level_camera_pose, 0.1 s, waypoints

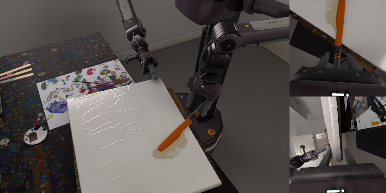R 37 716 786, 31 26 -91, -8 97 25, 44. L 185 669 583, -18 97 -19, -73 0 68, 55. Camera 763, 0 72 69, 100 1 0
R509679447531526409492597525044 L546667396482597481427500568055

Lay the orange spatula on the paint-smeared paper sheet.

R509679447531526409492597525011 L545671395482597481427500569055
